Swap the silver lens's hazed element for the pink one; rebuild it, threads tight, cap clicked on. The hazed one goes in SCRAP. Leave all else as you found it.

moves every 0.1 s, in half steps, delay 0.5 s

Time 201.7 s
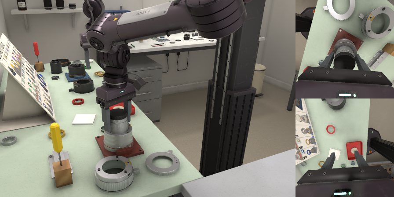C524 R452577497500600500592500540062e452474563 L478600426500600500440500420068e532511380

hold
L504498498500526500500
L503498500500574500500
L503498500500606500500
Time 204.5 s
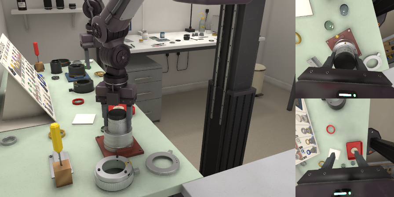C524 R452577497500600500592500540062e452474563 L477600426500600500597500474058e511479383

L503498500500500500510
hold
hold
hold
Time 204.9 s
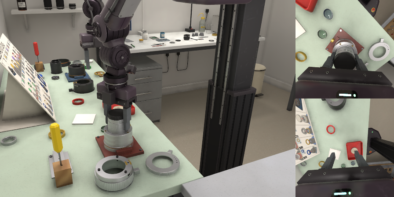C524 R452577497500600500592500540062e452474563 L477600426500600500584500446058e508476385

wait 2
L503500500500472500500
L502500501500426500500
L503500500500394500500e534552473
L504500498500384500500
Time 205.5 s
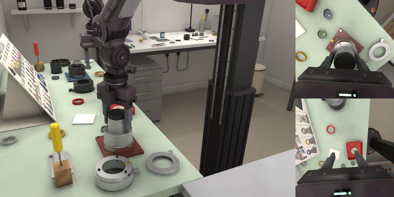C524 R452577497500600500592500540062e452474563 L477600426500600500584500446068e508476385

L505500497500384500500
L501498498500384500500
L502498501500384500500
L502500501499384502500
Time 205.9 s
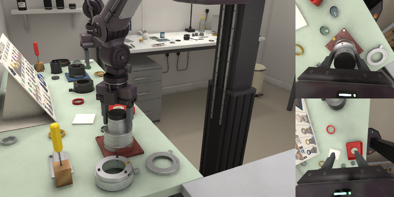C524 R452577497500600500592500540062e452474563 L477600426500600500596500470068e510478384

L502500501499384502500
L503498500500384500500
L503498500500384500500
L503500500500384500500e509518502
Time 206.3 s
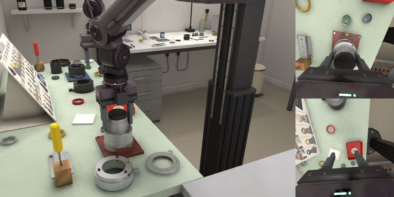C524 R452577497500600500592500540062e451474563 L478600426500600500583499556068e517488379

L502500501500384500500
L500498500500384500500
L503498500500384500500
L503498500500384500500
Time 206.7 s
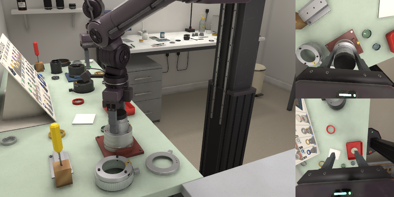C524 R452577497500600500592500540062e451474563 L477600426500600500508500600068e522496378

L503500500500384500500e511522506
L503500500500382500500
L502498501500384500500
L502498501500384500500
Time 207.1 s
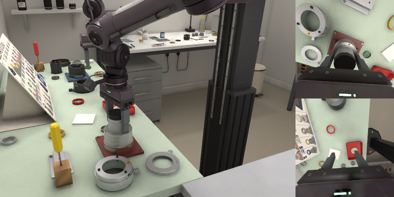C524 R452577497500600500592500540062e451474563 L477600426500600500427500569068e525501378

L503500500500410500472
L503500500500458500500
hold
hold
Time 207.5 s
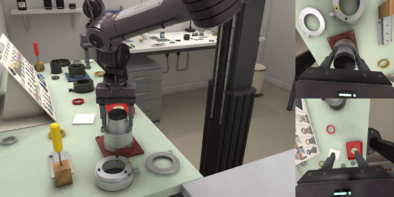C524 R452577497500600500592500540062e451474563 L477600426500600500401500485068e529506379

hold
hold
L500498500500528500500
L500498500500574500500
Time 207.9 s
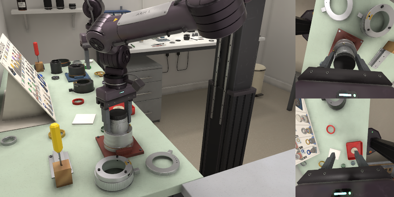C524 R452577497500600500592500540062e451474563 L478600426500600500429500430064e532511380

L500498500499606502500e478474496
L502498501499616502500
L502498501500616500500
L502498501500616500500
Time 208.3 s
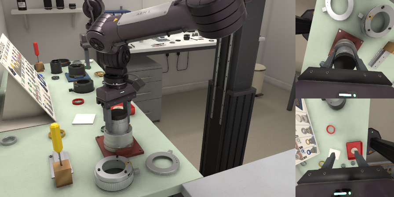C524 R452577497500600500592500540062e451474563 L478600426500600501427500432058e532511380

L502498501499616502500
L503498500502616501500e478470498
L503498500502616501500
L503498500502618501500
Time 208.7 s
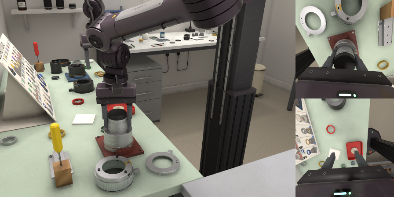C524 R452577497500600500592500540062e451474563 L478600426500600500400500505058e529506379

L503498500502618501500
L503498500502616501500
L503498500502616501500
L503498500502616501500e477464507
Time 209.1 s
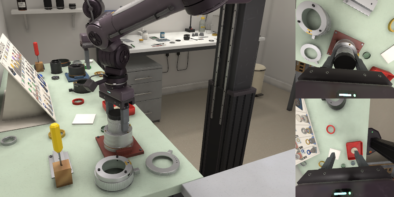C524 R452577497500600500592500540062e451474563 L477600426501600500441500581058e525500378

L503498500502616501500
L503498500502616501500
L503498500500616500500
L503498500500616500500
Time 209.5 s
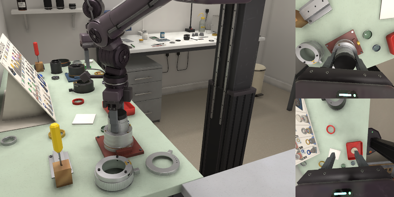C524 R452577497500600500592500540062e452474563 L477600426500600500527500596058e520494378

L503498500500616500500
L501498498500618500500
L502498497500592500500
L503498500500548500500
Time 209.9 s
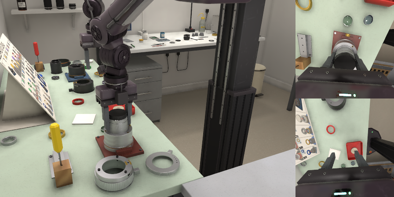C524 R452577497500600500592500540062e451474563 L477600426500600500592500540058e516486380

hold
hold
L504498501500506500514
hold
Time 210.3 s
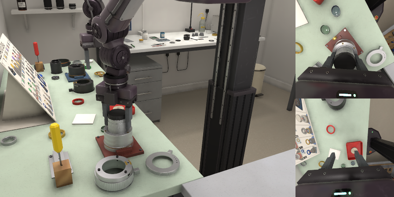C524 R452577497500600500592500540062e451474563 L477600426500600500591500458059e511479383

hold
hold
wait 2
L501496498500496500538
L500478497500464500500
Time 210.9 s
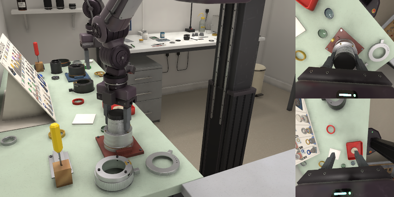C524 R452577497500600500592500540062e451474563 L477600426500600500586500449058e510478384

L501458498500428500500
L503444500500406500500
L502442497500398500500
L502450481500396500500e525492474
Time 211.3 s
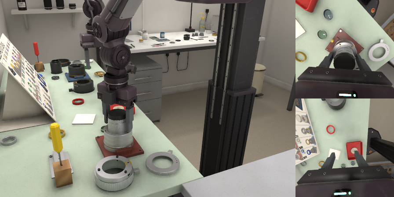C524 R452576497500600500592500540062e452474563 L478600426500600500585500447079e510478384

L504464465500398500500
L504482452500398500500
L504498442500394500500
L504504437500390500500
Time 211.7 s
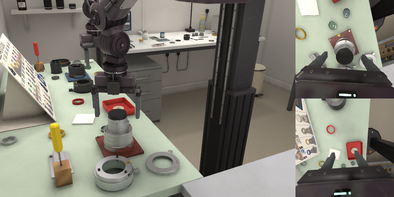C524 R452577497500600500592500540062e452474563 L477591426500600500600500501110e514477380

L504502437500390500500
L505502438500392500500
L505504438500392500500
L504506440500392500500e527510488
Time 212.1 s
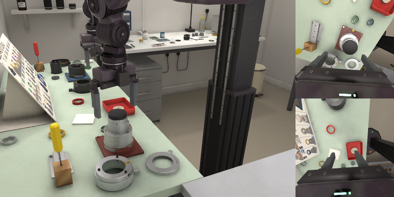C524 R452577497500600500592500540062e452474563 L478584418500600500569500573110e521476373

L503510441498390499500
L502522448498390499500
L505538458500394500500
L504548475499410502500
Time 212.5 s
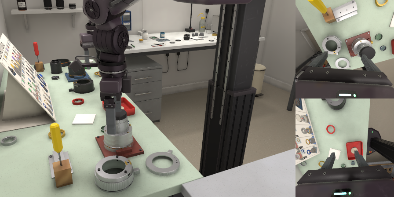C524 R452576497500600500592500540062e452474563 L478585403500600501491499600110e531481367

L501550488499430502500
L501540498500460500500
L502528501
L502512501
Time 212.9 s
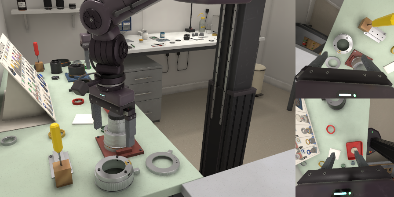C524 R452577497500600500592500540062e452474563 L479590391500600500420500559110e538484364

L502502501
L502498501
hold
L502500501
